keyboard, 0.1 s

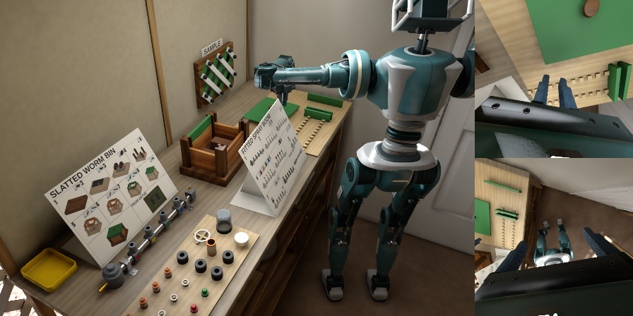R 744 503 1641, 0 100 0, 100 0 -1, 110. L 205 837 1567, 0 100 -1, 86 0 51, 20. Base. Camera 1835, -1 59 80, 100 1 0

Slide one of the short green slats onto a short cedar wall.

L> d20 f4 w11 q3
